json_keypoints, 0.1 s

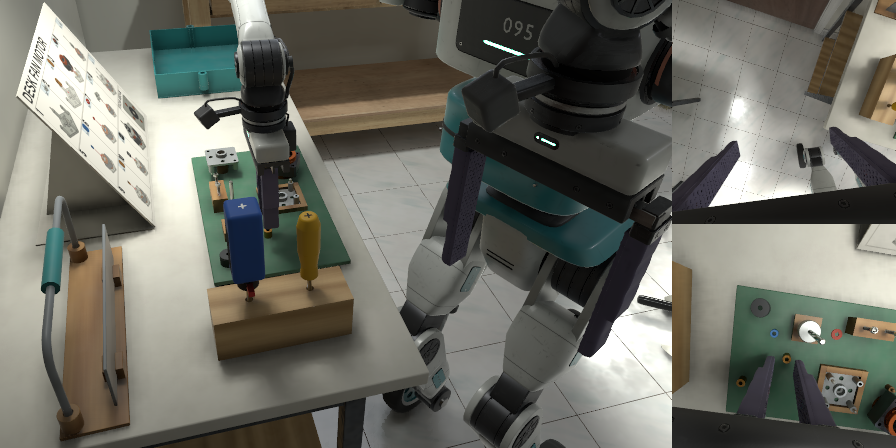R 418 -219 61, -1 -1 -100, -43 -90 1, 28. L 505 270 302, 0 0 -100, 0 -100 0, 128. Base. Camera 875 441 652, -54 -59 -61, -75 66 3
{"right": {"points": [419.0, -218.0, 180.6, 428.6, -197.1, 60.5, 408.2, -240.2, 60.8]}, "left": {"points": [504.6, 269.8, 421.8, 504.8, 195.8, 301.8, 504.7, 343.8, 301.8]}, "base": [0.0, 0.0, 0.000]}

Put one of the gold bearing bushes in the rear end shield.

{"right": {"points": [419.5, -219.0, 178.3, 429.6, -198.1, 58.2, 409.1, -241.1, 58.4]}, "left": {"points": [504.5, 270.0, 421.5, 504.5, 196.0, 301.5, 504.4, 344.0, 301.5]}, "base": [-0.1, 0.0, 0.000]}
